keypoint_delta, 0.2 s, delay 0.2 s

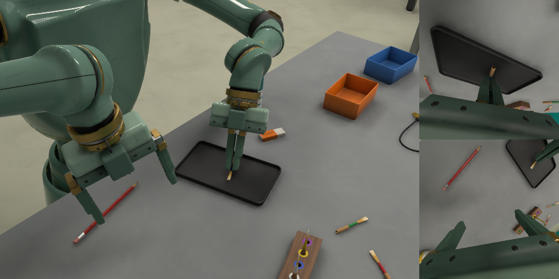R -113 438 414, 23 97 4, 86 -22 46, 110. L 46 556 613, -14 87 -47, 96 1 -26, 4. Camera 584, 0 63 78, 100 0 0

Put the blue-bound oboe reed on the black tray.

R500500500 L500510499496500502504500500
